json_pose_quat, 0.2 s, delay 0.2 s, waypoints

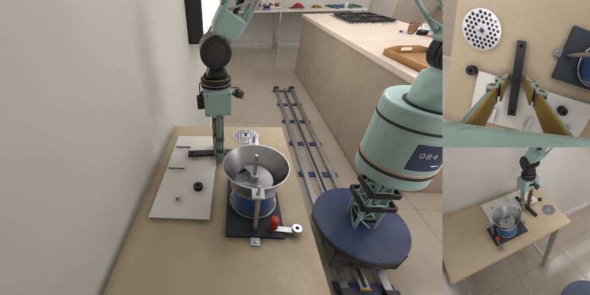R 164 -774 34, 0 0 -100, 99 17 0, 46. Camera 810 -715 527, -80 -6 -60, -6 100 -2
{"arm": {"position": [0.164, -0.774, 0.034], "rotation": [0.001, 0.646, 0.764, 0.000], "gripper": 0.046}}

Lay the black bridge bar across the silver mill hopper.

{"arm": {"position": [0.164, -0.774, 0.033], "rotation": [-0.001, 0.646, 0.764, -0.002], "gripper": 0.012}}
